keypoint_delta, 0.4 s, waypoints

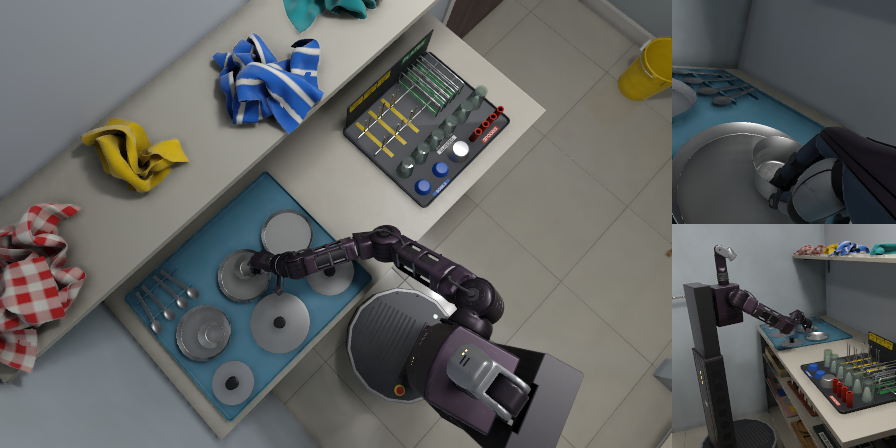R -251 1258 118, -32 92 -24, -84 -16 52, 0, tips 11 34 104, 18 43 105, 7 44 104, -8 35 47, -17 32 45. Base. Camera 1290, 0 98 21, 100 0 0

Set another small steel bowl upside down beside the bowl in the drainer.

R509457511498499501499499502t506527485i498485493m496489493r500500500l500501500
